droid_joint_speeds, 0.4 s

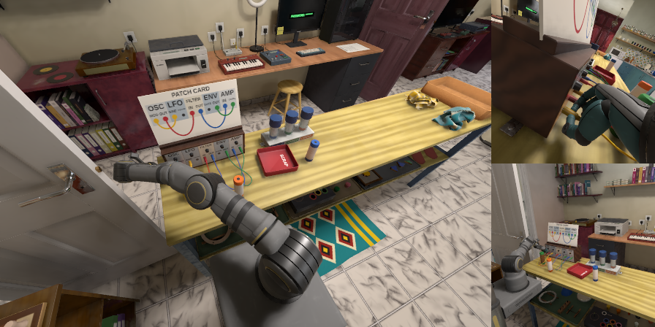R joints -25 78 46 38 -89 101 152, 572 235 44, 40 -12 -91, -2 -99 12, 0, tips 14 30 89, 15 48 91, 6 38 52. Torso joints 522. Base. Camera 9 131 669, 59 -24 -77, -37 -93 0

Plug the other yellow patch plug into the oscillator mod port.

[-0.09, 0.11, -0.03, -0.28, -0.02, -0.02, -0.14, 1.00, 0.000, 0.000, 0.000, 0.000, 0.000, 0.000, 0.000, 0.000, 0.000, 0.000, -0.001, 0.000, 0.000]
